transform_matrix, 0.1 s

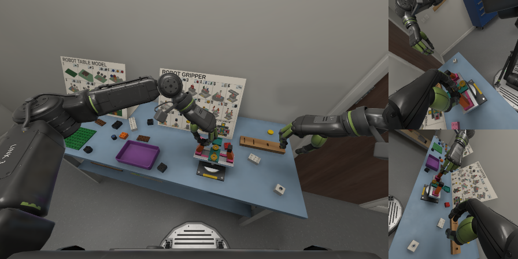R 343 -307 1042, 1 -1 -100, 64 77 0, 25, tips 15 27 124, 24 67 125, 7 67 125, -10 40 66, -22 39 59. L 396 -33 1003, -3 -3 -100, 32 95 -4, 9, tips 14 -35 124, 23 -59 125, 5 -59 125, -10 -43 56, -22 -42 51. Base. Head 0 49. Camera 100 -2 1403, 66 0 -75, 0 -100 0
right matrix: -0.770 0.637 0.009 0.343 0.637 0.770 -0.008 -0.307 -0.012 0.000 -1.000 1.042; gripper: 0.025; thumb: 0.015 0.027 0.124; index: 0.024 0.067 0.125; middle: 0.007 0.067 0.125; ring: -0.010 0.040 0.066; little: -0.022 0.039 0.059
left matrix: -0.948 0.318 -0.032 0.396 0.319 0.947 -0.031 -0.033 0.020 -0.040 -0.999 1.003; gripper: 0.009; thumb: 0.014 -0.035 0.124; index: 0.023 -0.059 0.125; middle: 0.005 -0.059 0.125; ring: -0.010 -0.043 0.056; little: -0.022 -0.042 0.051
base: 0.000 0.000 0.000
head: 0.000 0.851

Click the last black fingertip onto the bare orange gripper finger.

right matrix: -0.770 0.637 0.009 0.343 0.637 0.771 -0.007 -0.307 -0.011 0.000 -1.000 1.042; little: -0.021 0.039 0.060
left matrix: -0.957 0.287 -0.032 0.396 0.288 0.957 -0.031 -0.034 0.022 -0.039 -0.999 1.001; gripper: 0.000; thumb: 0.017 -0.059 0.115; index: 0.021 -0.046 0.119; middle: 0.005 -0.049 0.120
head: -0.002 0.850
